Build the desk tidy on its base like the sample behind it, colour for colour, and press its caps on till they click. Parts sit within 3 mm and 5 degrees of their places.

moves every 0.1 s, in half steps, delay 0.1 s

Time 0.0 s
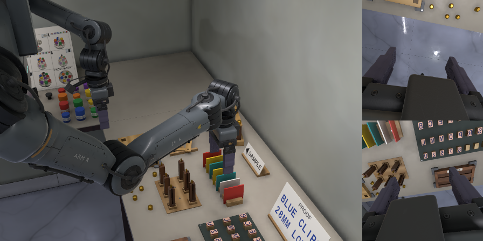C533 R524697502500600500528500404094e462647436 L431697561500600500528500404094e372601594

hold
R500496500 L500496500
R500484500e500484500 L500484500e500484500
R500468500e500466500 L500468500e500468500
R502456501e500456500 L502456501e500456500
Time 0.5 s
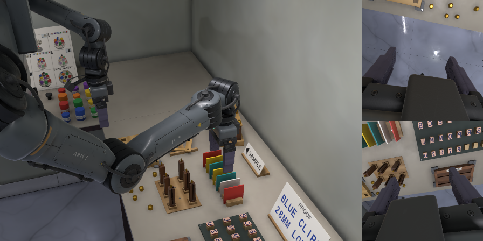C533 R524693502500600500528500404094e462643436 L431693561500600500528500404094e372597594

R500448500e500456500 L500448500e502452501
R498448499e500458500 L500450500e502452501
R500458500e500460500 L500458500e500458500
R500462500e500460500 L500460500e500460500
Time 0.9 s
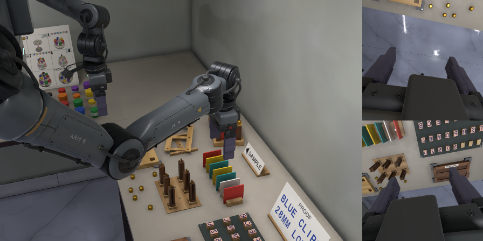C533 R524683502500600500528500404094e462636436 L431683561500600500528500404094e372589595

R500460500e500458500 L500458500e500458500
R500458500e500458500 L500458500e500458500
R500460500e500458500 L500460500e500460500
R500466500e500458500 L500466500e498464499
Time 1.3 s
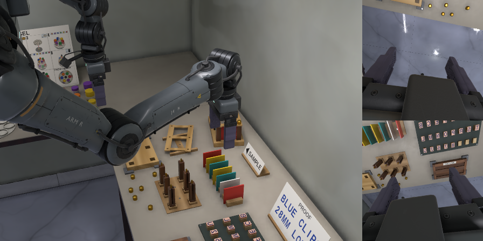C533 R524674502500600500528500404094e462627436 L431674561500600500528500404094e372579595

R500476500e500462500 L500476500e500474497
L500490500
hold
hold
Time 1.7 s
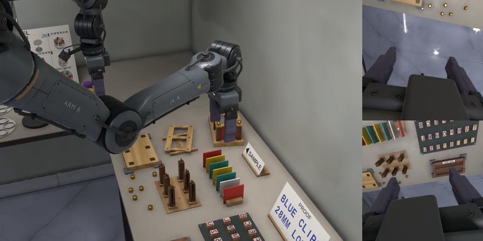C533 R524670502500600500528500404094e462620436 L431670561500600500528500404094e372574594

hold
hold
B501500500
B507502500
B518506500
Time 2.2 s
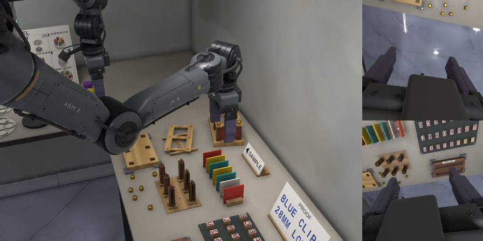C533 R524670502500600500528500404094e462620436 L431670561500600500528500404094e372574594

B530510500
B541513500
B550515500
B556517500
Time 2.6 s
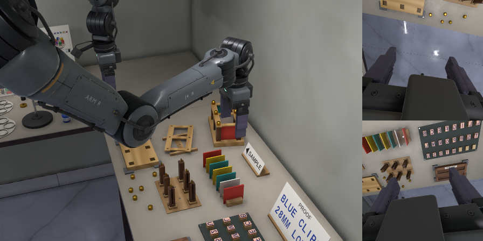C533 R534670509500600500528500404094e473620443 L441670568500600500528500404094e382574601

B559519500
B560519500
B558518500
B553517500
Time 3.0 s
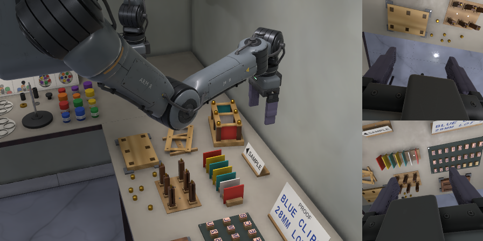C533 R556670524500600500528500404094e495620458 L464670583500600500528500404094e404574616

B547515500
B538512500
B527508500
B515504500
